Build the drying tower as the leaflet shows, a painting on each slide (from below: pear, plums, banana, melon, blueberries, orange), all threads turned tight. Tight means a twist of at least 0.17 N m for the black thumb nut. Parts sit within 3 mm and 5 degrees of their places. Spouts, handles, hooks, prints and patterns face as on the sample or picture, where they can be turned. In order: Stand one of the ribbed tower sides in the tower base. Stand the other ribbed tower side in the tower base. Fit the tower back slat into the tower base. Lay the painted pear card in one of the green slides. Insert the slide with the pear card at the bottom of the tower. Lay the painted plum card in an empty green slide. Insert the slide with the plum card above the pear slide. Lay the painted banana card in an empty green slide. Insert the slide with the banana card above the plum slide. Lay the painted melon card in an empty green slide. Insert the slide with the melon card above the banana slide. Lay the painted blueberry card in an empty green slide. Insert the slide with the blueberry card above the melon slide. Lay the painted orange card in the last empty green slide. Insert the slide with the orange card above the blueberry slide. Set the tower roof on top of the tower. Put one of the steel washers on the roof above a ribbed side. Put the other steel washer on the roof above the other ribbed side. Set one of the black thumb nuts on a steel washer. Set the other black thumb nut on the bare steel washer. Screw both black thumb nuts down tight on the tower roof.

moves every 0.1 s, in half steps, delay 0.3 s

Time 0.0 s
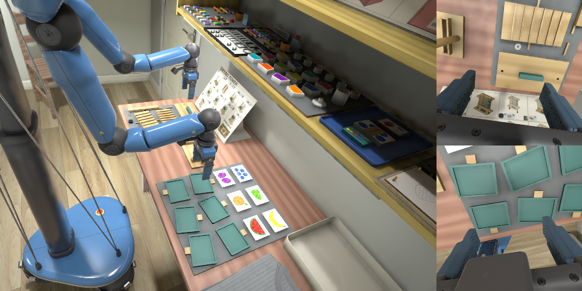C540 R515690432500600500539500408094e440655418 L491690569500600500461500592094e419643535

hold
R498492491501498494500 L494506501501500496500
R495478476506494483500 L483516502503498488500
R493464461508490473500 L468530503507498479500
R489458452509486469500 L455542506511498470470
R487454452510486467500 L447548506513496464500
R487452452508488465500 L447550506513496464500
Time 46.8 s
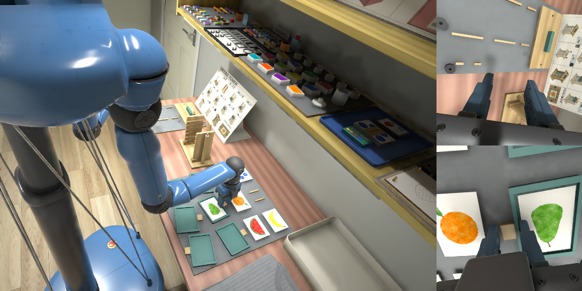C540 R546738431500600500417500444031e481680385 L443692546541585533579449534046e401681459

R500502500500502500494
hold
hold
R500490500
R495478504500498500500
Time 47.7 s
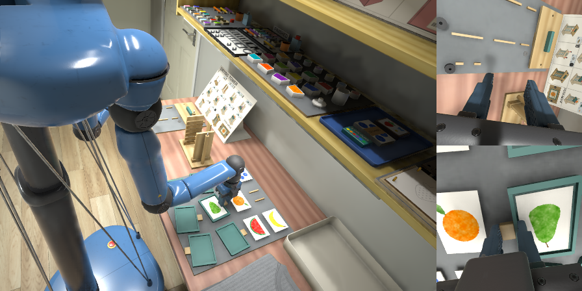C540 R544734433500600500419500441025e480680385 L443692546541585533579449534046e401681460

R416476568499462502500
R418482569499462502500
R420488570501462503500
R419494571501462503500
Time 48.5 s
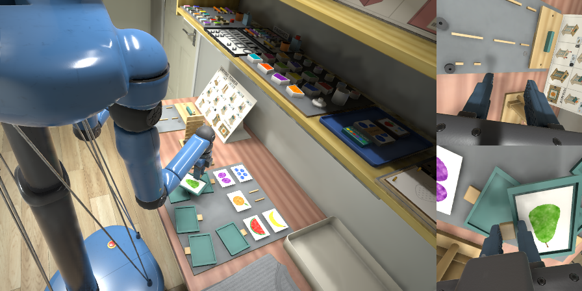C540 R511726459500600499459500409025e476680390 L443692546541585533579449534046e401681460

R418502576501462503500
R418502576501462503500
R419500574502462501500
R423500572502464501500
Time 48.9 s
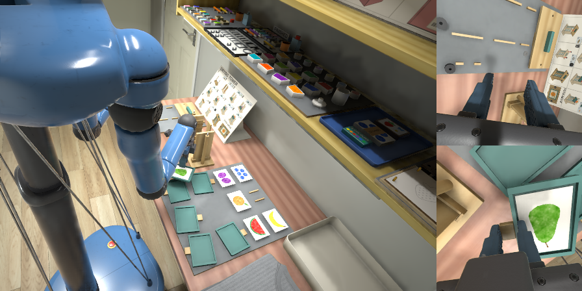C540 R493726476501600499486500401025e474678401 L443692546541585533579449534046e401681460

R443500553500474500500
R467498530500478500500
R486498513501454503500
R498500503501424503500
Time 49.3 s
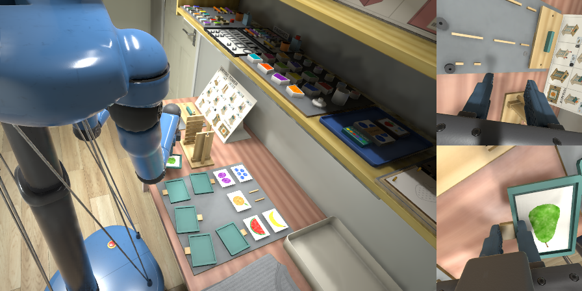C540 R475727493501600499516499401025e471674413 L443692546541585533579449534046e401681460

R503500499500410500500
R501500498500408500500
R500498500500408500500
R500498500498408499500
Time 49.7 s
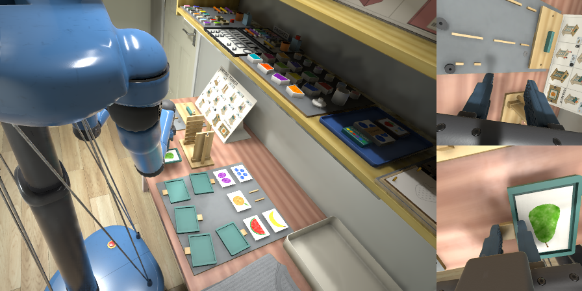C540 R473727494500600500554500416025e470673414 L443692546541585533579449534046e401681460

R500500500498408499500
R500500500500406500500
R500500500500406500500
R503500499500414500500
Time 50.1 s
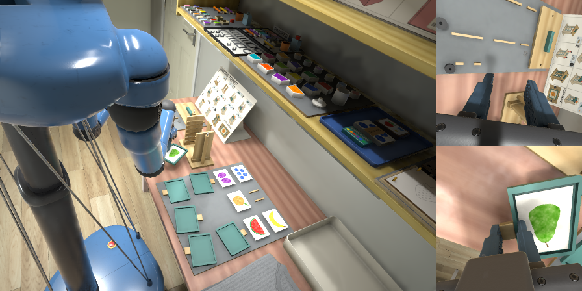C540 R473727494500600499596500472025e470673415 L443692546541585533579449534046e401681460

R511506504500446500500
R521512507
R517510507
hold
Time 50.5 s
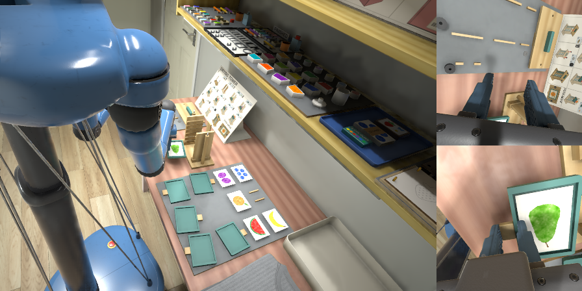C540 R474727494500600500593500536025e471673415 L443692546541585533579449534046e401681460

hold
hold
hold
hold
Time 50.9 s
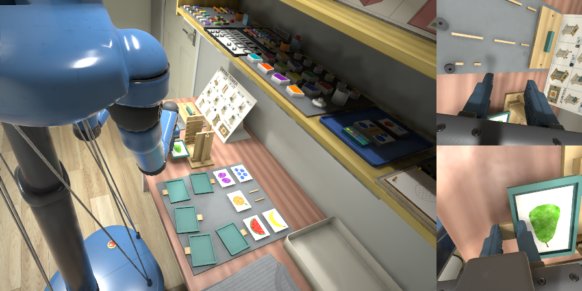C540 R476729496500600500592500539025e471672416 L443692546541585533579449534046e401681460

R507498504
R518498508
R537498516
R555500524
